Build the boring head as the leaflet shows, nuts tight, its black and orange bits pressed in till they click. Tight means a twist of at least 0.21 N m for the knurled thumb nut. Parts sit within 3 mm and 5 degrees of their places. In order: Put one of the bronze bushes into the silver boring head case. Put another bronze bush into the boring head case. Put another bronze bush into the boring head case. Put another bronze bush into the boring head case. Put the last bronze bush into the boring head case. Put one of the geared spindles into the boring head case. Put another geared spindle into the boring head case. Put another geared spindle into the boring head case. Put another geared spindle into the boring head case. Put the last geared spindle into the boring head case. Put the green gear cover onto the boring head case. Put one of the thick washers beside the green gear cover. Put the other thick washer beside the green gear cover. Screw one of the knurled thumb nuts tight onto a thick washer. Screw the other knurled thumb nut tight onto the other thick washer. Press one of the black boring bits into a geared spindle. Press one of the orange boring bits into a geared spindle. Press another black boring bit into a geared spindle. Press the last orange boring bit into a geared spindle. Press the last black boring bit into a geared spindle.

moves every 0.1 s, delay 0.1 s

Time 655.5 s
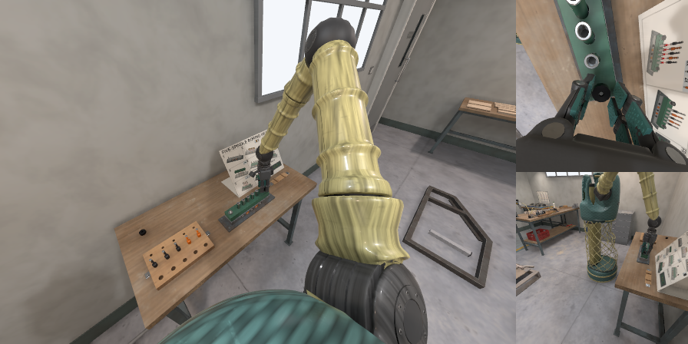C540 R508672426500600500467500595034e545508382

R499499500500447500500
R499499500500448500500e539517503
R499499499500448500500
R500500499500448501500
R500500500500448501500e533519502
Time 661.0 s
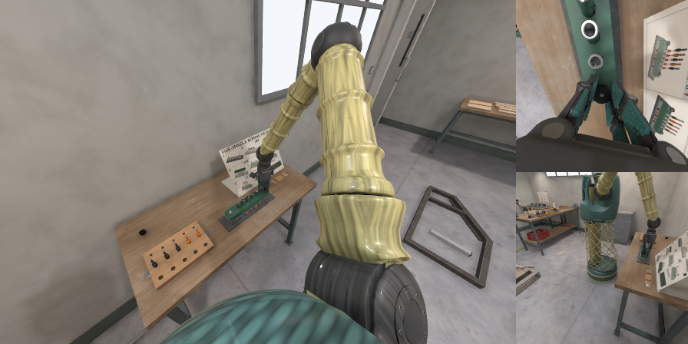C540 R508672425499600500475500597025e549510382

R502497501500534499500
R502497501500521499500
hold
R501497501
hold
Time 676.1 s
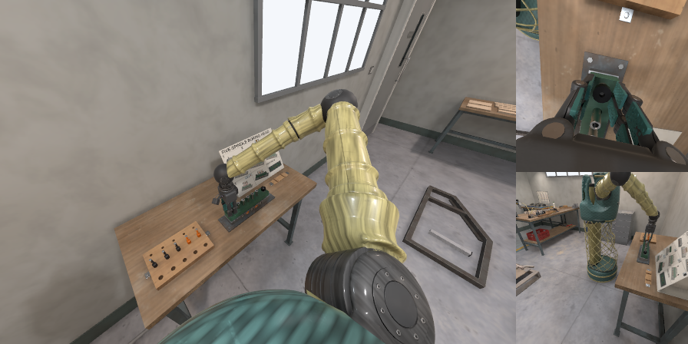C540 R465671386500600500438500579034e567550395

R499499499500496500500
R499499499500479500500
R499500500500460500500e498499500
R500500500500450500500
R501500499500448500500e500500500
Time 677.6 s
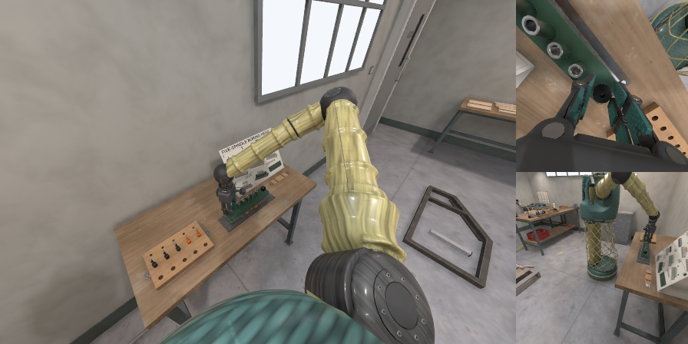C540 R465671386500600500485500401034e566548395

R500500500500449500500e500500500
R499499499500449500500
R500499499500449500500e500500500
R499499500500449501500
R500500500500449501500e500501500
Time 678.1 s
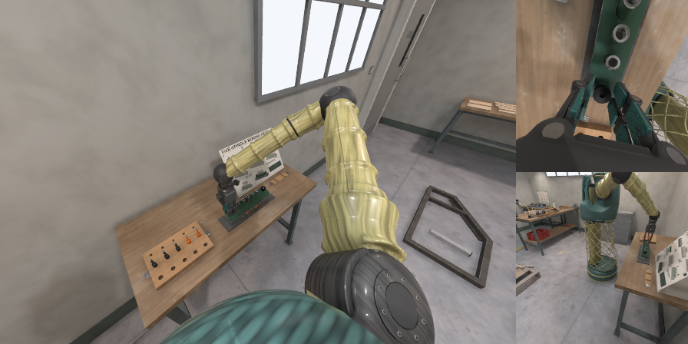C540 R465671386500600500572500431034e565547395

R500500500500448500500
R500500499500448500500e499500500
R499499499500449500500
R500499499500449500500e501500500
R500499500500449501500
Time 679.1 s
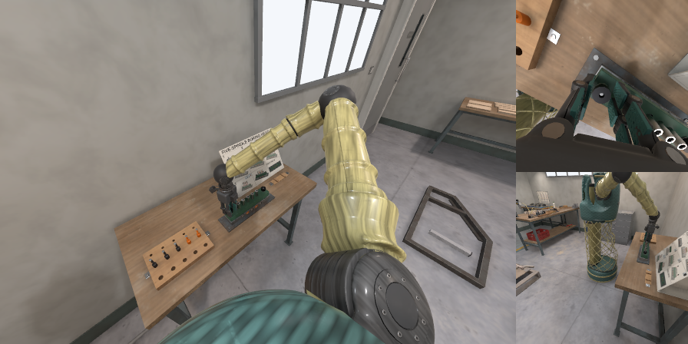C540 R465671386500600500543500590034e565546395

R499499500500497500500
R499500499500500500466
hold
hold
hold
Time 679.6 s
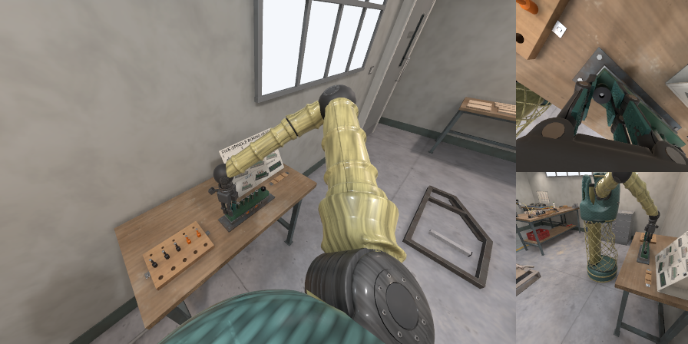C540 R465671386500600500537500593027e564546395

hold
R500499500500515500500
R500499500500536500500e503503500
R500499500500548500500
R500499500500551500500e501502500
R500499500500551499500
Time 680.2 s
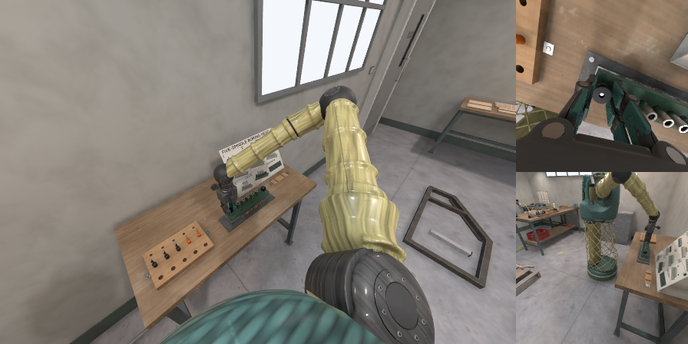C540 R465671386500600500573500569027e565547395

R500499500500551499500e501501500
R500499500500552499500
R500499500500552499500e500501500
R500499500500551499500
R500499500500551499500e500501500
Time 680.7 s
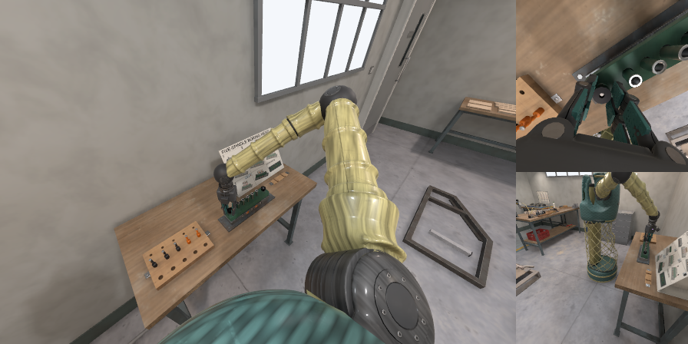C540 R465671386500600500598500480027e565547395

R500499500500551499500
R500499500500551499500e499500500
R499499500500551499500e499501501
R499499500500552499500
R499499500500552499500e499500500
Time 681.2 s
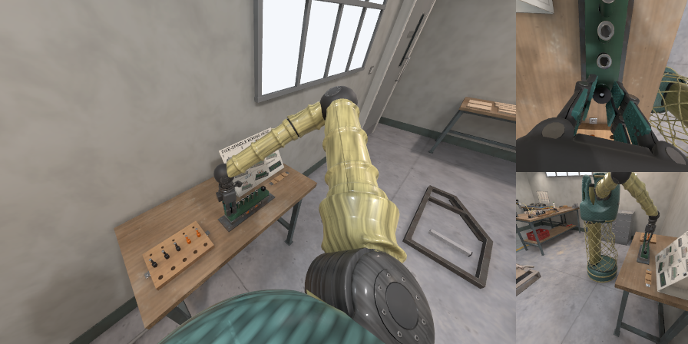C540 R465671386500600500541501409027e566548395

R499499500500551499500
R499499500500551500500e501502500
R499499500500551500500
R499499500500552500500e501501500
R499499500500552500500
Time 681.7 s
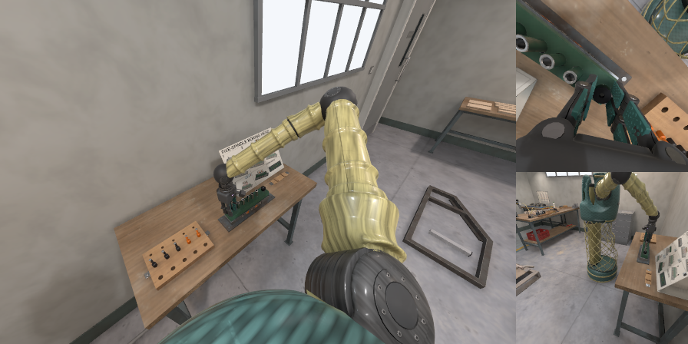C540 R465671386500600500449500414027e565548395

R499499501500551500500e502502500
R499499501500551499500
R499499501500551500500e502503501
R500499501500551500500
R500499501500552499500e501501500
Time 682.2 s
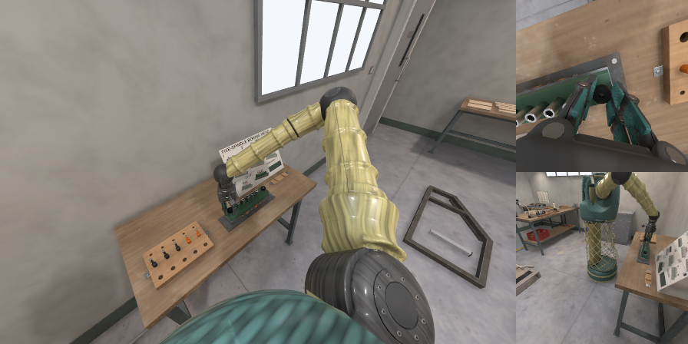C540 R465671386500600500400500493027e566549395

R500499501500552499500
R500498501500551499500e502501500
R501498501500542499500
R501498501500522499500
hold
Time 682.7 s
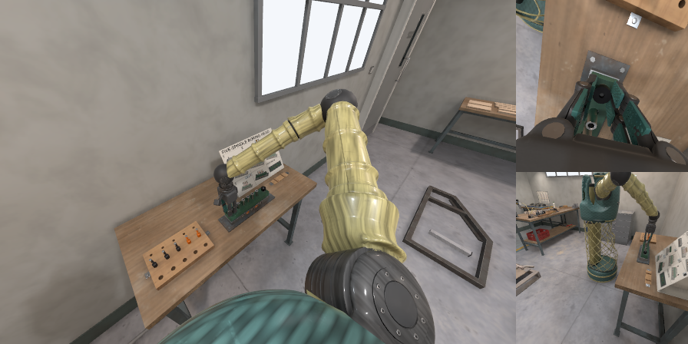C540 R465672386500600500433500574027e567549395

hold
R501498501500500499510
R501498501500500499507
hold
R499500499
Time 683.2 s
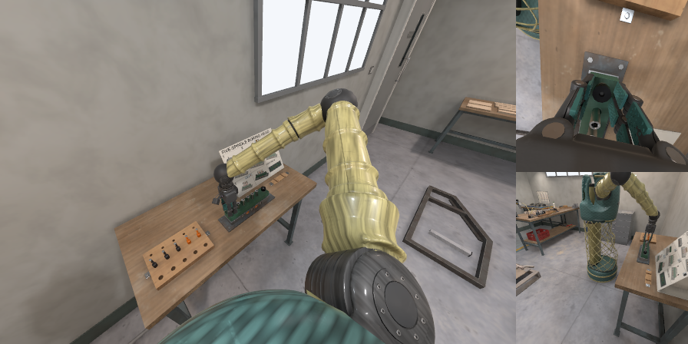C540 R465671386500600500437500578034e566549395

R499500499500497500500
R499500499500480500500e500502500
R500500499500461500500
R500500499500451500500e500499500
R499499500500449501500
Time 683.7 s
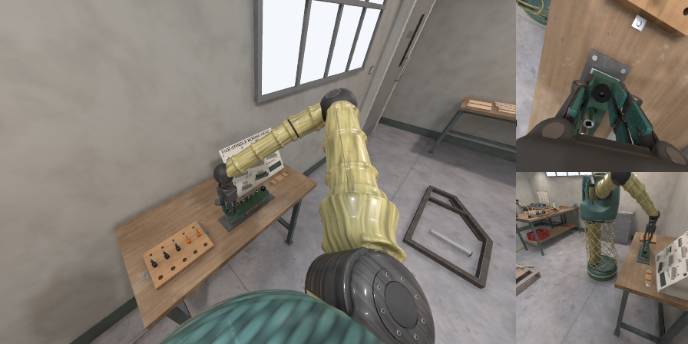C540 R465671386500600500417500556034e566549395

R500500499500449501500e500500500
R500500499500448500500
R500500499500448500500e499500500
R499499500500449500500
R500499500500449500500e501500500
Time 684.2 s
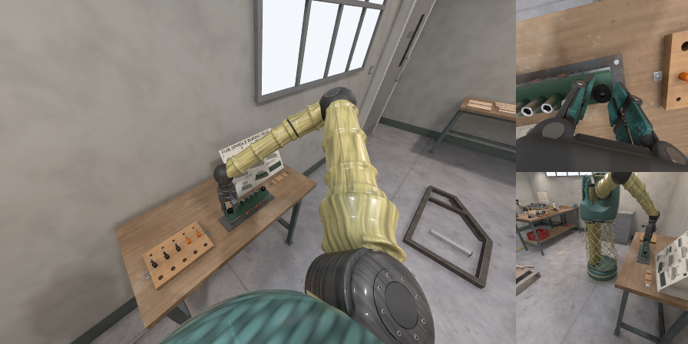C540 R465671386500600500407500464034e566548395

R500499500500449500500
R500500499500449500500e500499500
R499500499500448501500
R499500499500448501500e501501500
R500499500500449500500
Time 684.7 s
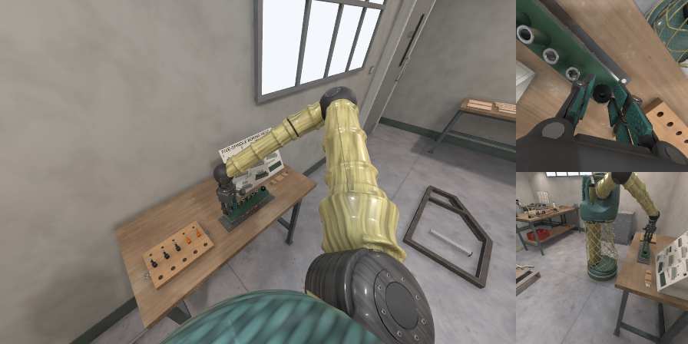C540 R465671386500600500475500403034e565547395

R500499500500449500500e500500500
R499499500500449500500
R500500499500449500500e500499500
R500500499500448501500
R500500499500448501500e501501500
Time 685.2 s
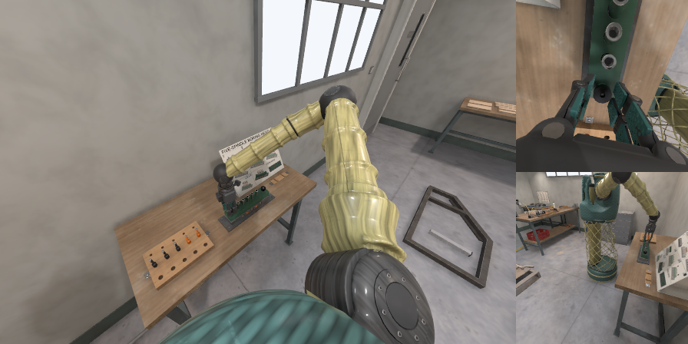C540 R465671386500600500565500424034e565547395

R499499500500449500500
R500500500500449500500e499500500
R499500500500449500500
R500499499500449500500e501501500
R500499499500448501500
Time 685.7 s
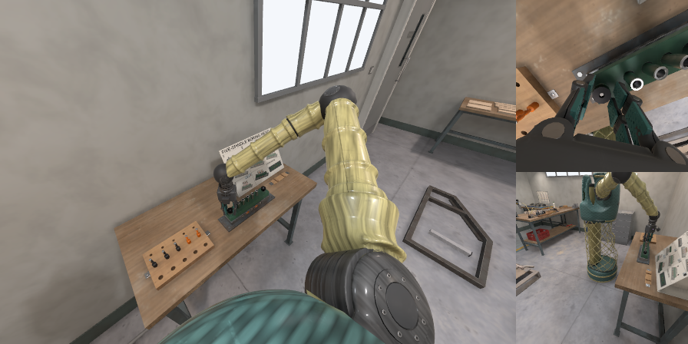C540 R465671386500600500600500509034e565546395

R500500499500448501500e501500500
R499499500500449500500e500499500
R499500500500449500500
R500501500500462500500
R500501500500483500500e501502501
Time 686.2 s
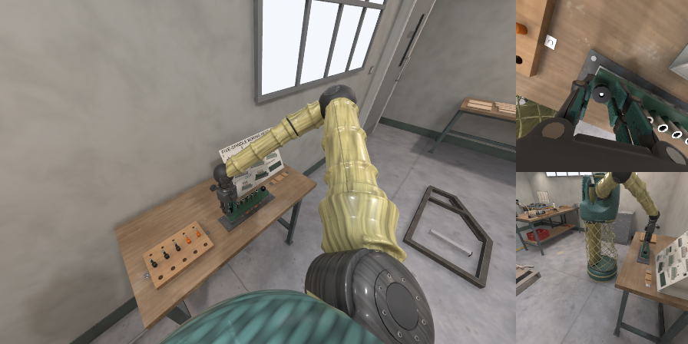C540 R465671386500600500549500587034e564546395

R500501499500496500500
hold
hold
R500499499500500500466
hold
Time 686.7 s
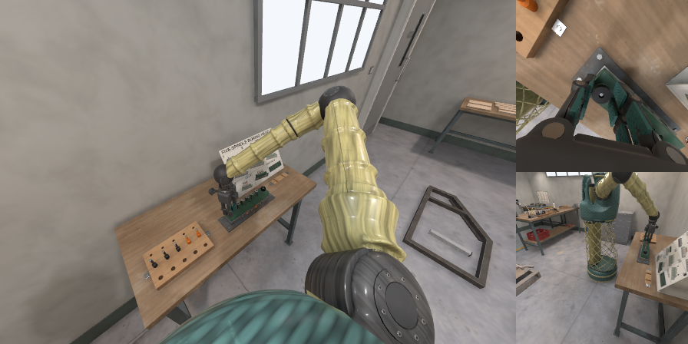C540 R465672386500600500535500594034e564547395

hold
hold
R499500500
hold
hold
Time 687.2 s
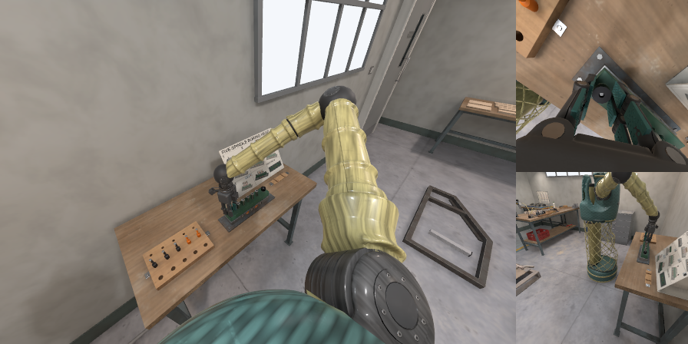C540 R465672386500600500535500594026e565547395

hold
R500500500500505500500
R500500500500524500500
R500500500500542500500e502502500
R500500500500550499500
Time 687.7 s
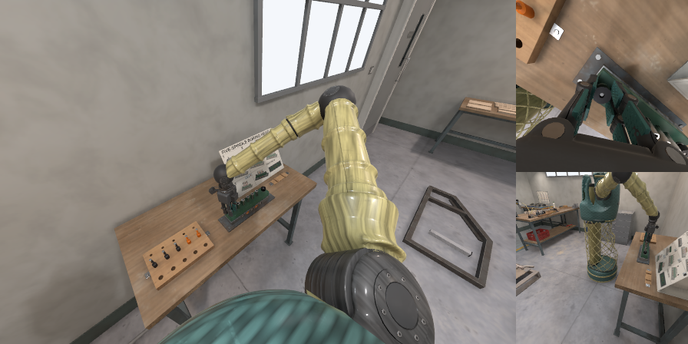C540 R465672386500600500549500587025e564547395

R500500500500551499500e500501500
R500499500500551499500
R500499500500552499500e501501500
R500499500500552499500
R500499500500551499500e500500500
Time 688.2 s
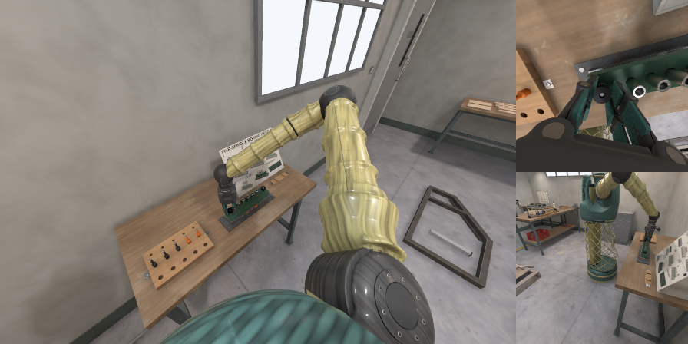C540 R465672386500600500599500511025e565547395

R500499500500551499500e500501500
R500499500500552499500e500501500
R500499500500552499500e499502501
R500499500500551499500
R500499500500551499500e498500500
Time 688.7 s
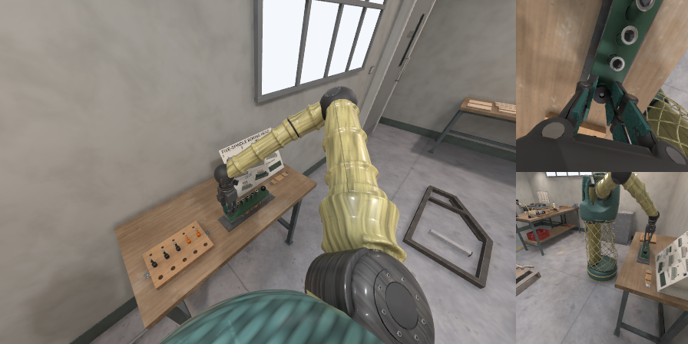C540 R465672386499600500566501425025e566548395

R500499500499552499500
R500499500499552499500e499501500
R500499500499552499500e499503501
R500499500500552499500
R500499500500551499500e500501500
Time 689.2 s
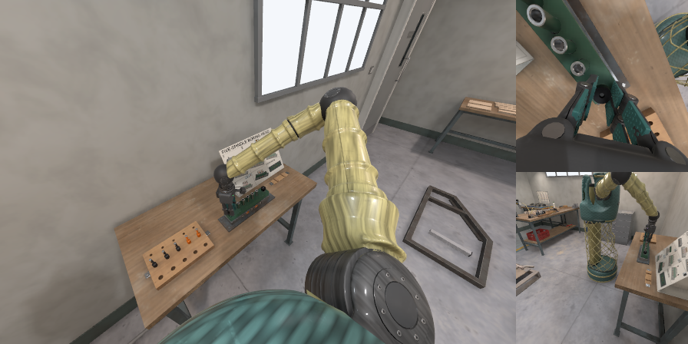C540 R465672386500600500477500403025e566549395

R500499500500551499500
R500499500500552500500e502502500
R500499500500552500500
R500499500500552499500e501500500
R500499500500551499500
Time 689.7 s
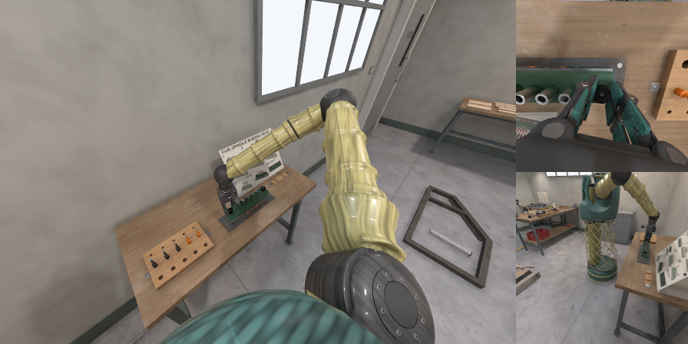C540 R465672386500600500407500463025e566549395

R500499500500551499500e502501500
R500499500500552499500
R500499500500552499500e501503501
R500498500500550499500
R500498500500534499500
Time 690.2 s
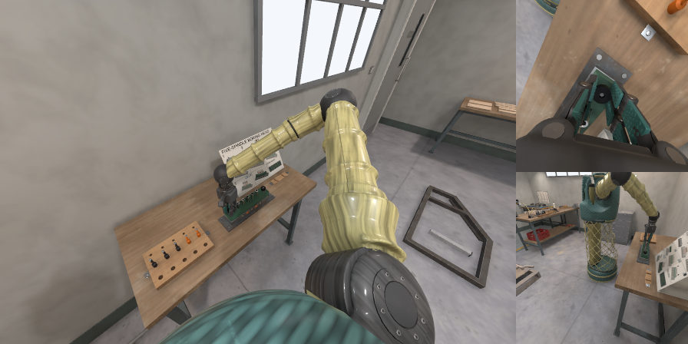C540 R465672386500600500417500555025e566550395

R500498500500514500500
hold
hold
R500498500500500500510
R500498500500500500509
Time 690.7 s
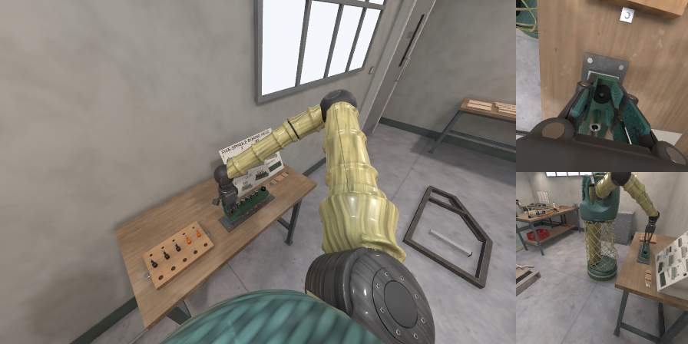C540 R465672386500600500438500578025e566550395

hold
hold
R499500499500498499500
R499500500500482500500e499501500
R500500500500462500500
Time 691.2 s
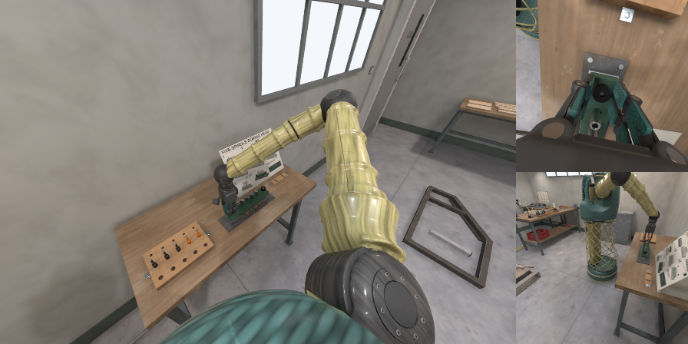C540 R465672386500600500437500578034e566550395

R500500499500451500500e500500500
R500499499500449500500
R500500499500449500500e501500500
R499499500500449500500
R500500500500449500500e500500500
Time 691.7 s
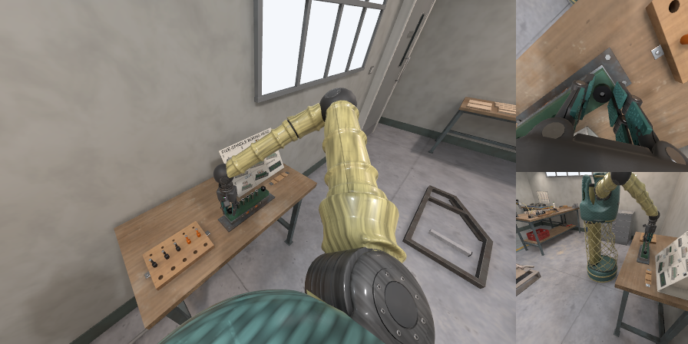C540 R465672386500600500400500505034e566549395

R500500500500448500500
R500500499500448500500e500500500
R499499499500449500500
R500500499499449500500e499499500
R500500500499449500500
